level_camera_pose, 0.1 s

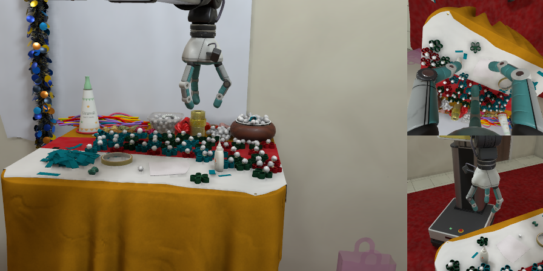R -1 172 995, 0 100 0, -98 0 20, 58, tips 0 -37 147, 32 19 147, -32 19 147. Camera 1142, 1 25 97, 100 -2 0
R500543499500600500402500520058t500500500i500500500m500500500

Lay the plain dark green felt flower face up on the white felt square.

R500550499500600500402500520058t500500501
